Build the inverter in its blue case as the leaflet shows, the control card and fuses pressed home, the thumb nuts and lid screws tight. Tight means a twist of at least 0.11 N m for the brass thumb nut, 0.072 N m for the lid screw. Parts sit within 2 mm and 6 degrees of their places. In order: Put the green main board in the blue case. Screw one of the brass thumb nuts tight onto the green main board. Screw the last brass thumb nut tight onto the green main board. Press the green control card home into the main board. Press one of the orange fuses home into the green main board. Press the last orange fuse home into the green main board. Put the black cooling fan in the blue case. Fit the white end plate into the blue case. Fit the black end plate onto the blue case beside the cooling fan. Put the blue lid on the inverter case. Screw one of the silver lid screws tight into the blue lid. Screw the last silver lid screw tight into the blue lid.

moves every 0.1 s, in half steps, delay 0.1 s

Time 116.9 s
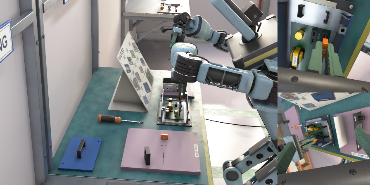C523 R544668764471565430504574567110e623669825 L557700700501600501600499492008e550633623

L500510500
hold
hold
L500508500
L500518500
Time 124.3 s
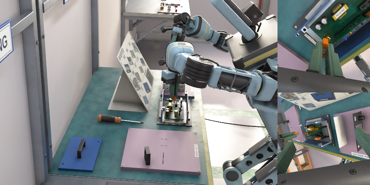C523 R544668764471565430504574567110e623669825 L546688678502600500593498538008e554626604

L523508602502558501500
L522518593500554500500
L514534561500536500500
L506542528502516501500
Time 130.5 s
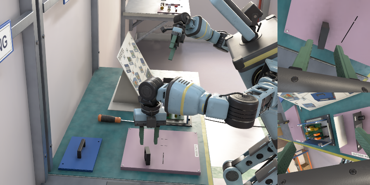C523 R544668764471565430504574567110e623669825 L516691581500600500599500513040e587640551

L499500502
hold
L499504502
L497526503
L495548503502500501500
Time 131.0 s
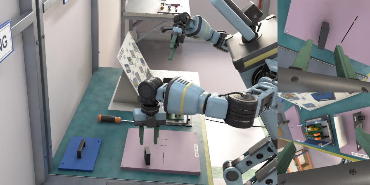C523 R544667764471565430504574567110e623669825 L516692581500600500599500513040e586640551

L496552502
L500544500e498506499
L500526500
hold
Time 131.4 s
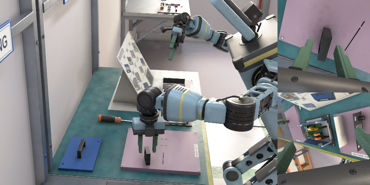C523 R544667764471565430504574567110e624669825 L515702581500600501599500513040e586642551

hold
hold
L500500500500500500460
hold
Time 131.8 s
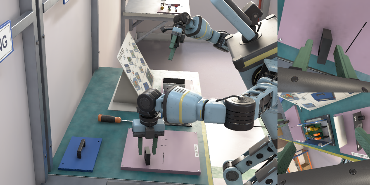C523 R544668764471565430504574567110e624669825 L515702581500600501599500513033e586642551

hold
hold
hold
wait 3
L500472500
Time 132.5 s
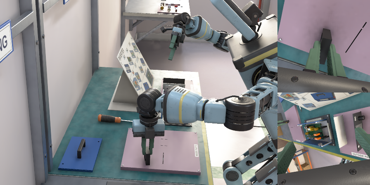C523 R544668764471565430504574567110e624669825 L515702581500600501599500513014e586642551

L502442504500498500500
L506422521500494500500
L513422541500488500500
L518444569500480500500
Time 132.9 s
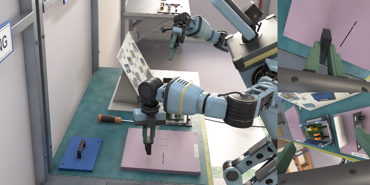C523 R544667764471565430504574567110e624669825 L516688586499600501598500518014e586638552

L523474592500472497500e479480519
L526494604500468497500e472482524
L526498604500468500500e470486527
L528500604502468501500e466486532
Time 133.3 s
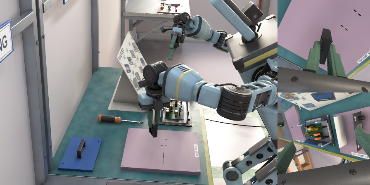C523 R544667764471565430504574567110e623669825 L522684607500600500592500539014e580634557

L528502604501468498500e462488536
L527500605501468498500e460484542
L527500605500468500500e459484547
L526500604502470501500e458482554
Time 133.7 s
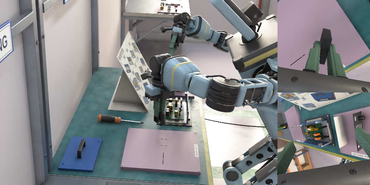C523 R544668764471565430504574567110e623669825 L528684630501600500580500560014e571631566

L527500605502470501500e459480559
L527500603500468500500e458482567
L528498604500468500500e459484572
L528500604501468498500e463482576
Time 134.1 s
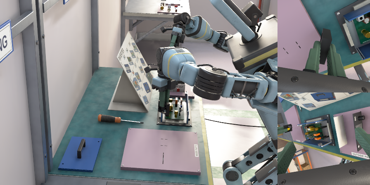C523 R544667764471565430504574567110e623669825 L534684652501600500565500576014e562627580

L527500605503468500500
L526500604502468501500
L526498604500468500500
L528500604500468500500
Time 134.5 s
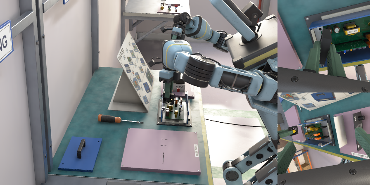C523 R544667764471565430504574567110e623669825 L540684675501600501545499589014e556624599

L528500604502468501500e486484595
L527500603502470501500e492486597
L527502603500470500500e498490600
L527508603501470498500
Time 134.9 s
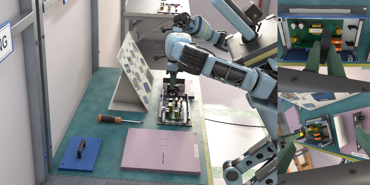C523 R544668764471565430504574567110e623669825 L547685697501600500523499597014e554621621

L523512594502472501500
L516528562502480501500
L507540529502490501500
L502530507
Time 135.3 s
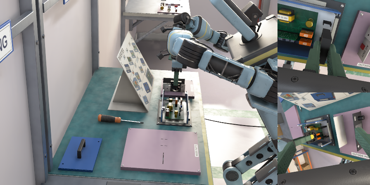C523 R544668764471565430504574567110e623669825 L550690712501600501507499600014e554623635

hold
hold
L500500500
L500502500
L498516499498498499500
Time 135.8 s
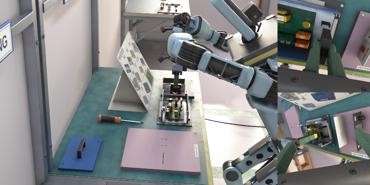C523 R544668764471565430504574567110e623669825 L550692712501600501508499600014e554624635

L498530499497498497500
L500534500
L499526502
L500514500
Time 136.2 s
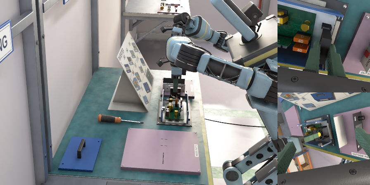C523 R544668764471565430504574567110e623669825 L550698712502600500507500600014e553628636

hold
L500500500
L500500500
L500502500
L500516500
L500528500
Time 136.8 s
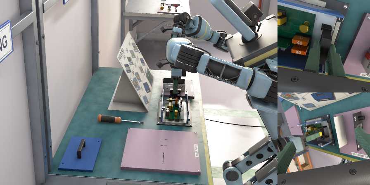C523 R544667764471565430504574567110e623669825 L550699712502600500507500600014e553629636

L500528500
L500520500
L500510500
hold
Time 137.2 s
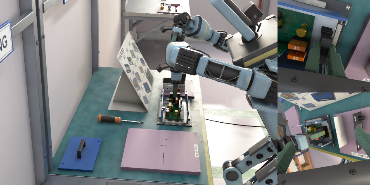C523 R544667764471565430504574567110e623669825 L550704712502600500507500600014e552631637

hold
L500504500500500500510
L500504500500500500509
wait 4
L500502500
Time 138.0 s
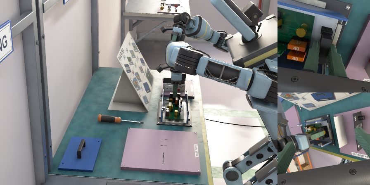C523 R544668764471565430504574567110e623669825 L550704712502600500507500600023e552631637

hold
hold
hold
L500482500
L500460497500500500540
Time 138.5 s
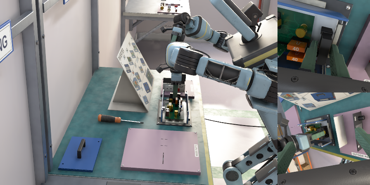C523 R544668764471565430504574567110e623669825 L550703712502600500507500600023e553630637

L497442485504500501540
L495434468509498502540
L491446438516498503540e501464408
L489462413520498504540
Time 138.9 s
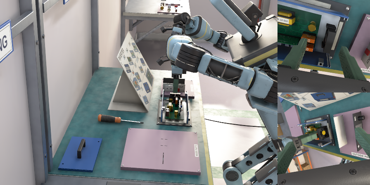C523 R544668764471565430504574567110e623669825 L549691705500600507506493600075e553623625

L486474400525496505536
R501502496503500500460 L486478400525496505500
R504510485519502502500 L485478402525498505500
R509520474537502505500 L485476402525498505500
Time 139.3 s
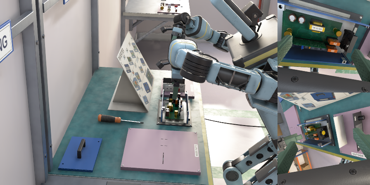C523 R544668763470568433504571571089e623668825 L546685683495597525504475597110e557624593

R513528462556502505500 L486476400525498505500
R517532454566504505500 L485478399525496505500
R515530453570506506500 L485478399525496505500e582534381
R516526456567504506500 L486476400525498505500e592534392
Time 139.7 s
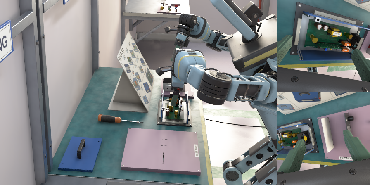C523 R548675753466590471505532595070e607667820 L543680662490590543503457590110e572631565

R512518463557504506500e400480449 L486474400525498505500e595538407
R510514475543504504500e430464463 L486476400523496503500e597540420
R506508489524502502500e464472481 L486476400525496505500e599536434
L486474400525498505500
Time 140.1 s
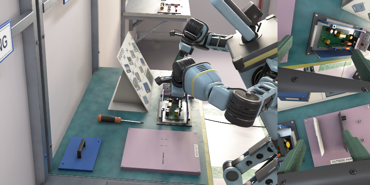C523 R550678747462593502507500600070e591662812 L540674640486580558503442581110e594639547

R500500500 L486474400525498505500
L486476403525498505500
L487478415522498505500
L489482431516498506500
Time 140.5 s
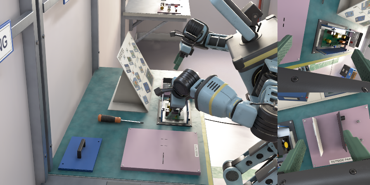C523 R550678747463593502507500600070e591662812 L537669619482568571504428569110e611645540

L493490461509498502500
hold
hold
hold
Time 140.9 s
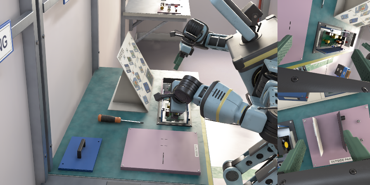C523 R550678748463593502507500600070e591662812 L536668614481565574504425566110e614646539

hold
hold
R499520492500500500460e502498501
R498540480500498500460e502496501
R494556472502498501460e497498500
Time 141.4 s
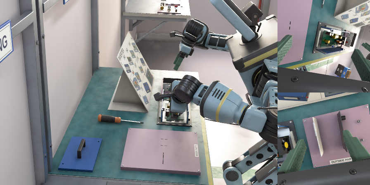C523 R550681746463593502506500600055e591662812 L536668614481565574504426567110e614646539

R493564471502498501471e494508495
R489562478500498500500
R487554487
R488544495
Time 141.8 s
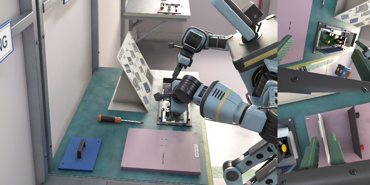C523 R548694741463593502505499600018e590665810 L536668614481565574504426567110e614646539

R489532501
R492516501
hold
hold
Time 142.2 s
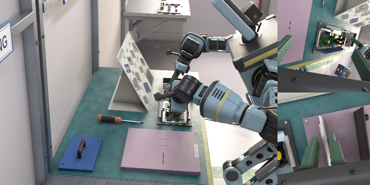C523 R546700741463593502505499600018e590668810 L536668614481565574504426567110e614646539

R500500500500500500482
hold
hold
hold
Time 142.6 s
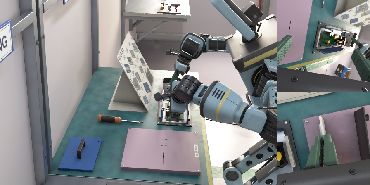C523 R545700741463593502505499600001e590668810 L536668614481565574504426567110e614646539

hold
hold
R501484498
R501466498
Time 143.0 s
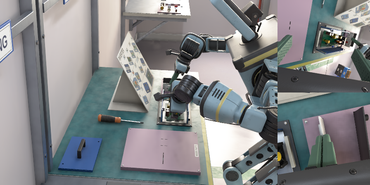C523 R546699741463593503506499600001e590667810 L536668614481565574504426567110e614646539

R500448497
R499436494e483454496
R499428479e470426489
R497428456e456412472
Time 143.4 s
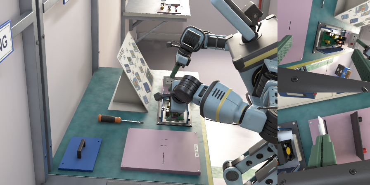C523 R546686739462593502505500600001e586657808 L536667614480565574504426567110e614646539

R496450429e446414453
R495478408e438434434
R495492400e437448417
R496500398e442460410
